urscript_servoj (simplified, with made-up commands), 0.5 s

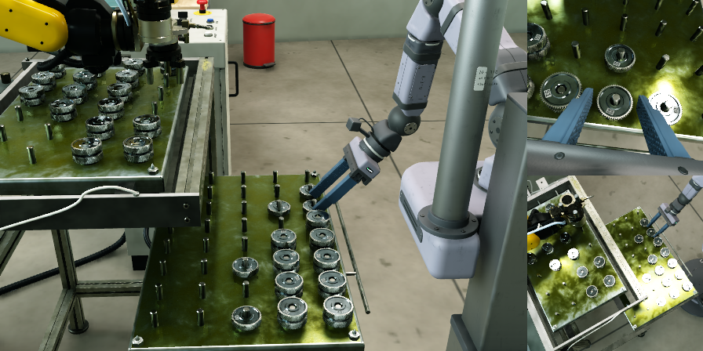R joints -17 50 119 95 40 -163, 389 284 733, 0 67 -74, 100 0 0, 64. Torso joints 746. Camera -817 461 1452, 88 -4 -47, -4 -100 0
servoj([-0.2967, 0.8716, 2.0743, 1.6500, 0.6995, -2.8473])
rq_move(128)
set_torso([0.746])

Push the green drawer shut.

servoj([-0.1923, 0.7451, 2.1432, 1.3819, 0.6029, -2.6845])
rq_move(197)
